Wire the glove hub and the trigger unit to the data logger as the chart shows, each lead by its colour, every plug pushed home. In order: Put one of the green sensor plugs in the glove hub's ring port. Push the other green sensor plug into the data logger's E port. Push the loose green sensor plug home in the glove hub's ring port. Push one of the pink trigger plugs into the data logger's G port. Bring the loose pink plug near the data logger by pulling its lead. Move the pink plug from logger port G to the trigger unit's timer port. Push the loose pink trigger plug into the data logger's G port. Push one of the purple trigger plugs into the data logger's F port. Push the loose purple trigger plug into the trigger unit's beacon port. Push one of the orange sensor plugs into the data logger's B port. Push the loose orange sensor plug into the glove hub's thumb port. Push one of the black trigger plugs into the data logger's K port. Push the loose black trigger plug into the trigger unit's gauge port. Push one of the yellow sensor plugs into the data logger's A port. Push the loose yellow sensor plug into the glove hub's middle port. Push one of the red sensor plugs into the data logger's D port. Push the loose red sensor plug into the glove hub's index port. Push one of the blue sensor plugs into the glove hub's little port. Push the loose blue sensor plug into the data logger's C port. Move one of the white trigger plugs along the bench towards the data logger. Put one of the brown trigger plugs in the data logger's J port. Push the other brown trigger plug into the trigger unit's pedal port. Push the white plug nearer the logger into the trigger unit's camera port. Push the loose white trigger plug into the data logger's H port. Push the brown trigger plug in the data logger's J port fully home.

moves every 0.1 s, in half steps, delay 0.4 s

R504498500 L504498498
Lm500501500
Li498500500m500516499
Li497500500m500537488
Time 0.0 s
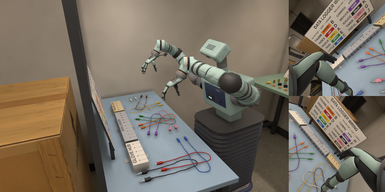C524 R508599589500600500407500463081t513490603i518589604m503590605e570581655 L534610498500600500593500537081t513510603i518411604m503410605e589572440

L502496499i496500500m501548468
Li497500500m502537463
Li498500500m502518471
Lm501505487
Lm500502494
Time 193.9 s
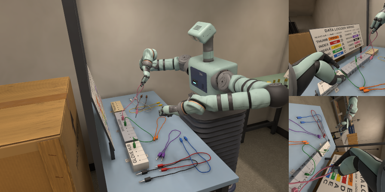C524 R492601525451587493514500401000t512534604i514541605m506537554e501595615 L520619459481577561598521503014t513480604i513442605m505464562e621577414

hold
hold
hold
hold
hold
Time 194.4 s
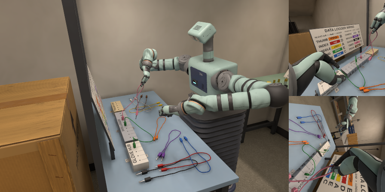C524 R492601525451587493514500401000t512534604i514541605m505537554e501595615 L520619459481577561598521503014t513480604i513442605m505464562e621577414

hold
hold
hold
hold
hold
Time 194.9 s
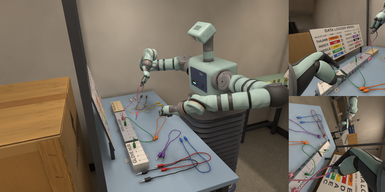C524 R492601525451587493514500401000t512534604i514541605m506537554e501595615 L520619459481577561598521503014t513480604i513442605m505464562e621577414

hold
R506500498
R511502491
R520506481
R530510473
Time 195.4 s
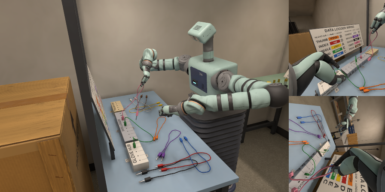C524 R492601525451587493514500401000t512534604i514541605m505537554e501595615 L520619459481577561598521503014t513480604i513442605m505464562e621577414

R533510469
R533512469e496512465
R529516486
R523520508
R517524532
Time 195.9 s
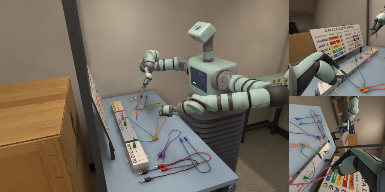C524 R497603520451587493514500401000t512534604i514541605m506537554e500595609 L520619459481577561598521503014t513480604i513442605m505464562e621577414

R514528550
R512530560
R510532561
R510532561
R510532561e528532562
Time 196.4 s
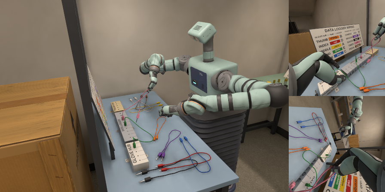C524 R503610520451587493514500401000t512534604i514541605m505537554e501600613 L520619459481577561598521503014t513480604i513442605m505464562e621577414

R510536556501500497500
R508538555
R505542554502500495500
R505546550503500492500
R505546548501500493500
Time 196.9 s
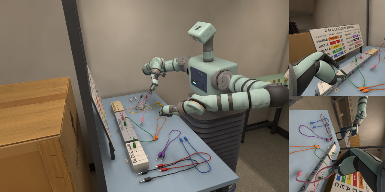C524 R506620537451587492515499401000t512534604i514541605m506537554e508608631 L520619459481577561598521503014t513480604i513442605m505464562e621577414

R505546550501500493500
R505546550501500493500
R505546548501500493500e554518547
R504546546503500492500e552516541
R502548542503500492500
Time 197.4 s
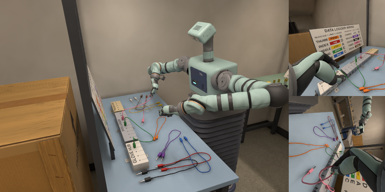C524 R507633551456589493515499401000t512534604i514541605m506537554e521615648 L520619459481577561598521503014t513480604i513442605m505464562e621577414

R503548533501500493500
R504546524501502493500
R501546519503502492500
R502546516501500493500
R502546514501500493500
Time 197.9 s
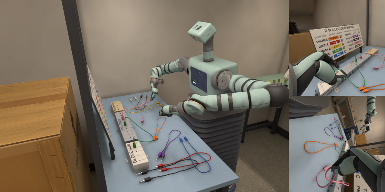C524 R508647563462593494515500401000t512534604i514541605m505537554e535618659 L520619459481577561598521503014t513480604i513442605m505464562e620577413

R502546514501500493500
R502544514501500493500e518522501
R503540514501500493500e517522499
R502530510501500493500
R501518508
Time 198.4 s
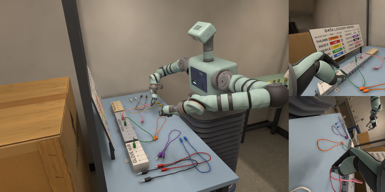C524 R508660568469595495515500401000t511534604i514541605m506537554e541623661 L520619459481577561598521503014t513480604i513442605m505464562e620577413

R502508504
hold
hold
hold
Rt503502499i500499499m500500502
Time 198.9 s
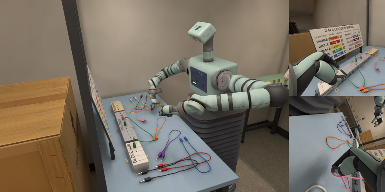C524 R508670570474597496515500401000t510534604i514541605m505537554e544626661 L520619459481577561598521503014t513480604i513442605m505464562e620577413

Rt503492500i499510501m500500505
Rt503486501i499518501
Rt502485500i499517500m500500505
Rt501486500m500500505
Rt501490499m500499503
Rt502492500m500500502
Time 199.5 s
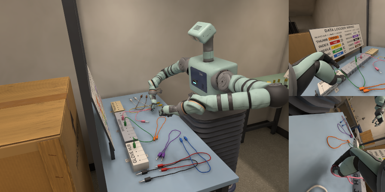C524 R509670570474597496515500401001t512529604i514548605m506537558e544626661 L520619459481577561598521503014t513480604i513442605m505464562e620577413

hold
Rt503497500
Rt503499500
Rt503500500
R503496503t503501500
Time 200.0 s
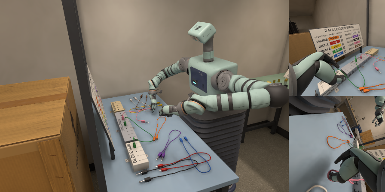C524 R508670570474597496515500401020t512515604i513560605m506536562e544626661 L520619459481577561598521503014t513480604i513442605m505464562e620577413

R503492503t502501501
R503488501t502501501
R503474501t502501501
R501460502
R501450502t501501500
R503444501
R502444499t500501500
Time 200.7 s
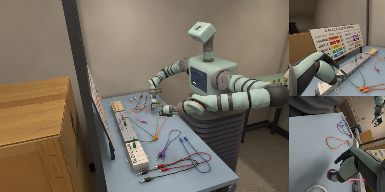C524 R509668570474597496515500401018t513517604i513560605m506537562e543624661 L520619459481577561598521503014t513480604i513442605m505464562e620577413

R500448500
R503460501
R503474501t499500500
hold
hold
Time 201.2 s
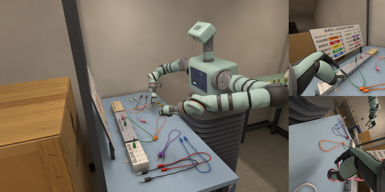C524 R509654570474597496515500401017t514519605i513560605m506537562e538614663 L520619459481577561598521503014t513480604i513442605m505464562e620577413

hold
R501496502
hold
hold
R503498501
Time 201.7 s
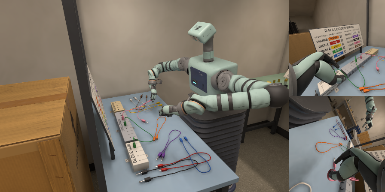C524 R509650570474597496515500401016t513519604i513560605m506537562e538612663 L520619459481577561598521503014t513480604i513442605m505464562e620577413

hold
hold
R497492499496500502500t499496500i499503500
R495484498495498504500t499489500i499508500e502506499
R491472495490496506500t500488500i500508500
R485462491486496508500t500493500
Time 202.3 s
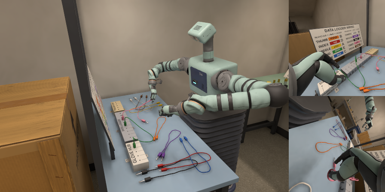C524 R509650570474597496515500401016t513519604i513560605m506537562e538612663 L520619459481577561598521503014t513480604i513442605m505464562e620577413

R483460490485496511500t501499500
R481458491483496511500
R480456489482496509500
R482458488482496509500
R483460490482496509500
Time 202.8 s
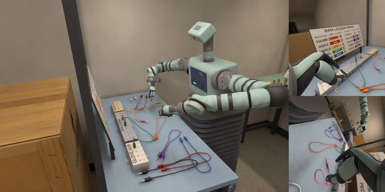C524 R505642568469594486518491402030t512509605i513568605m506537562e538612664 L520619459481577561598521503014t513480604i513442605m505464562e620577413

R484462492484496509500
R489470494488498507500
R491480495491500504500
hold
hold
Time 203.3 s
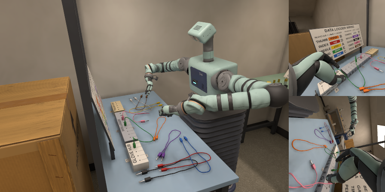C524 R499631564462587470523477405029t513511605i513568605m506537562e538613663 L520619459481577561598521503014t513480604i513442605m505464562e620577413

R503496501
hold
hold
R503498501
hold
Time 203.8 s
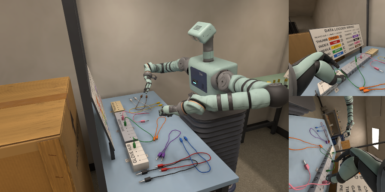C524 R498628563460585466524474406029t513511605i513568605m506537562e538614663 L520619459481577561598521503014t513480604i513442605m505464562e620577413

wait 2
R492506490502504504500t500503500i500497500
R479516476504512505500t500506500i500495500e474520474
R461528458509524507500i500495500e456536451
R442538437513536512500t500505500i500495500e440552423
R429540423518544517500t500504500i500496500e431562390
R426540414520550518500t500500499i500499500e433562368
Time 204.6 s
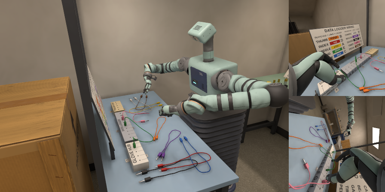C524 R495630561458585469520476405026t513513605i513566605m506537562e536616660 L520619459481577561598521503014t513480604i513442605m505464562e620577413

R429540417519548516500t501511498i501490498m500500499e448552363
R438544428517540515500t500501500i500499500m499500500e466542376
R453546444513530512500t501510498i501490498m500500499e484532403
R464546459509522507500t502522492i503478492m500500498
R474534474506514504500t499498501i499502501m500500501
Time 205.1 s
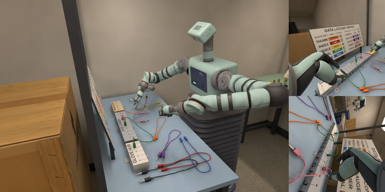C524 R475643541442581504483493402017t513519604i513560605m506537562e519631630 L520619459481577561598521503014t513480604i513442605m505464562e620577413

R485522485503508503500m500500501
R495510493
R500502500
hold
hold
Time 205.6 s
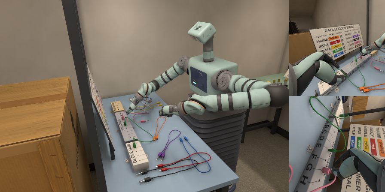C524 R465654531440577523465500406005t513527603i514553604m505537562e516637612 L520619459481577561598521503014t513480604i513442605m505464562e621577414

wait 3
R497500503
R493506505
R488512507
R482516509
R480518510
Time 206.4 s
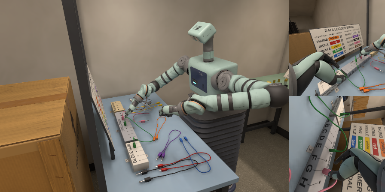C524 R465654531440577523465500406015t512520605i513558605m505537562e517637612 L520619459481577561598521503014t513480604i513442605m505464562e621577414

R482516509
R486512508
R488510507
R492506508
R495502504
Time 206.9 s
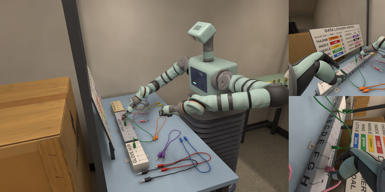C524 R460659532440577523465500406015t512520605i513559605m505537562e517637613 L520619459481577561598521503014t513480604i513442605m505464562e621577414

R499500503
hold
hold
Rt500505500i500496500
Rt500507500i500494500
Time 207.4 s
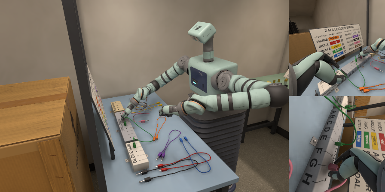C524 R457662533440577523465500406015t512520605i513559605m505537562e517637614 L520619459481577561598521503014t513480604i513442605m505464562e621577414

hold
Rt500506500i500494500
Rt501506500i501494500
Rt500500499i501494500
Rt501508497i501492497
Rt503522491i504479490m500500498
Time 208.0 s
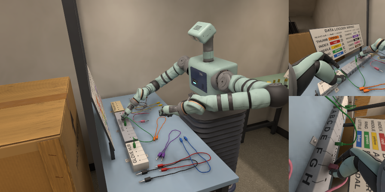C524 R457662533440577523465500406006t512526605i513553606m505537562e517637614 L520619459481577561598521503014t513480604i513442605m505464562e621577414

Rt504534483i506469482m500500497
Rt505536480i507467480
Ri507468480m500500497
R502494504m500500497
R501490502
R503482501t505534481m500500497
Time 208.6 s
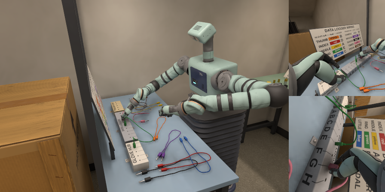C524 R457662533440577523465500406002t513528604i513549605m505537560e517637614 L520619459481577561598521503014t513480604i513442605m505464562e621577414

R503476503
R503470501
R504468500m500500498
R507462501
R504470500
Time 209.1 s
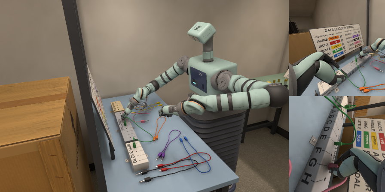C524 R457660534440577523465500406002t515529604i514549605m505537556e516636614 L520619459481577561598521503014t513480604i513442605m505464562e621577414

R501480502m500501498
R499484503
R499490503
R501492502
hold
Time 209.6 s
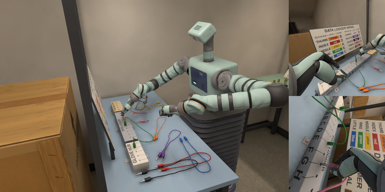C524 R458653533440577522465500406002t514529604i513549605m506537554e515634613 L520619459481577561598521503014t513480604i513442605m505464562e621577414

hold
hold
hold
hold
hold
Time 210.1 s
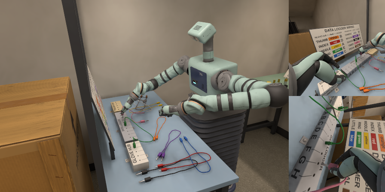C524 R457652533440577523465500406002t514529604i513549605m506538553e514633613 L520619459481577561598521503014t513480604i513442605m505464562e621577414

hold
R507484506500496500500t502531484i506470483
R513466510500492500500t502528486i506473485
R519444516499488498500t502526488i505475487
R525426520499484498500t502525489i505476488
R529416523497480499500t502524490i505477489
R530414525497480499500t502523490
R530414525499480498500t502522491i504478490
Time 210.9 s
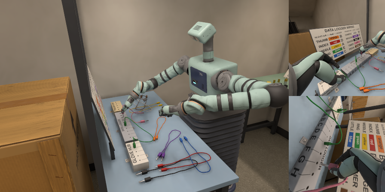C524 R459647534439577520469500405002t513529604i513550605m506538553e513630616 L520619459481577561598521503014t513480604i513442605m505464562e621577414

R529412523498480496500
R529412523498480496500
R531412522498478496500i503479490
R531412522498478496500t503521491
R531412522499480498500
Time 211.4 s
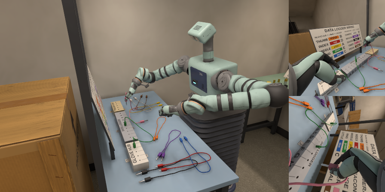C524 R467625540437578507487499401003t512528604i513550605m506538553e509617626 L520619459481577561598521503014t513480604i513442605m505464562e621577414

R529410518499484498500
R529406512498488496500
R528404504
R529402497t506521492e488432481
R530402494499500498500
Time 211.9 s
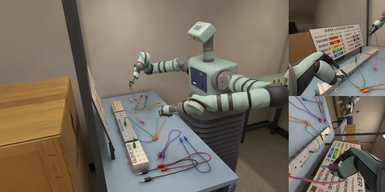C524 R475601545439579494506498400002t511529604i516550605m506538553e507601632 L520619459481577561598521503014t513480604i513442605m505464562e621577414

R530402494498502496500
R528402495
R530402494499502498500
R529404492499502498500t506521492
R527404493499502498500e506434463
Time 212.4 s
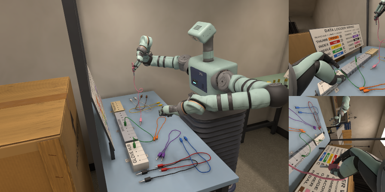C524 R483575544441580492510497401003t511529604i516550605m506538553e505580629 L520619459481577561598521503014t513480604i513442605m505464562e621577413

R528404495
R526412496500502500500t506522491
R522432495
R514456498498502501500
R508478503
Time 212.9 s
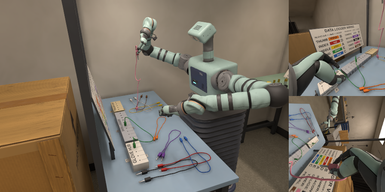C524 R490549542443582493507497400003t512528604i516549605m506538553e508559620 L520619459481577561598521503014t513480604i513442605m505464562e621577414

hold
hold
hold
hold
R503496501
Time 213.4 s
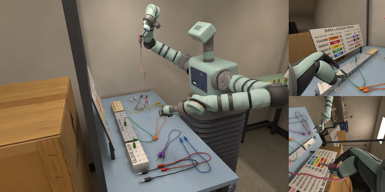C524 R494536541443582494506497400003t514528604i516549605m506538553e510551617 L520619459481577561598521503014t513480604i513442605m505464562e621577414

hold
hold
hold
hold
hold
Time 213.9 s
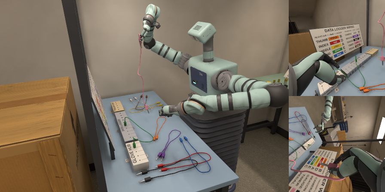C524 R494536541443582494506496400003t515528604i516549605m506538553e510551617 L520619459481577561598521503014t513480604i513442605m505464562e621577414

hold
hold
hold
hold
hold
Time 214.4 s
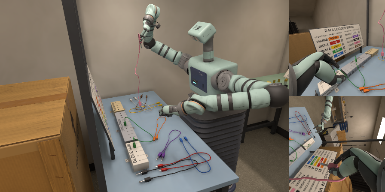C524 R494536541443582494506496400003t515528604i516549605m506538553e510551617 L520619459481577561598521503014t513480604i513442605m505464562e621577414

hold
hold
hold
hold
hold
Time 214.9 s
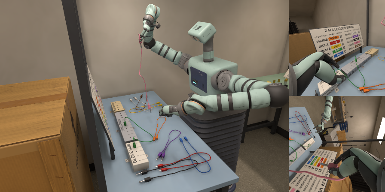C524 R494536541443582494506496400003t515528604i516549605m506538553e510551617 L520619459481577561598521503014t513480604i513442605m505464562e621577414

hold
hold
hold
hold
hold
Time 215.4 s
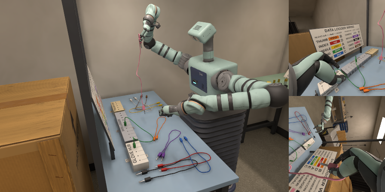C524 R494536541443582494506496400003t515528604i516549605m506538553e510551617 L520619459481577561598521503014t513480604i513442605m505464562e621577414

Rt505522491
hold
hold
hold
Rt501522491i502480491
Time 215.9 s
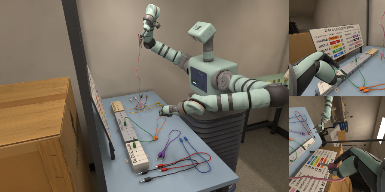C524 R494536541443582494506496400003t515528604i516549605m506538553e510551617 L520619459481577561598521503014t513480604i513442605m505464562e621577414

hold
hold
Rt498522492i504481492
hold
hold
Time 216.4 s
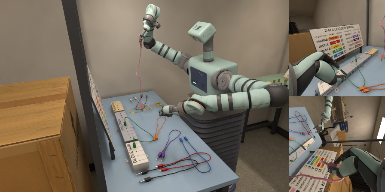C524 R494536541443582494506496400003t519528604i513549605m506538553e510551617 L520619459481577561598521503014t513480604i513442605m505464562e621577414

Rt497520492i504480491
hold
hold
Rt496520491i504479490
hold
